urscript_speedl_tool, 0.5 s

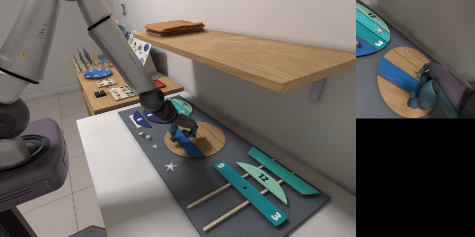R 3 469 621, 0 100 0, 89 0 46, 24, tips 18 21 110, 15 77 112, 6 43 74, -10 40 66, -22 39 60. Base. Camera 492, -2 52 86, 100 4 0

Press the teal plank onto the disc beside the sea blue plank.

speedl(in_tool([-0.165, -0.081, -0.036, 0.00, 0.00, -0.02]), a=5)
rq_move(172)
set_thumb([-0.003, 0.006, -0.008])
set_index([0.003, -0.016, -0.006])
set_middle([0.000, 0.000, 0.000])
set_ring([0.000, 0.000, 0.000])
set_little([0.000, 0.000, 0.000])
set_base([0.000, 0.000, 0.000])
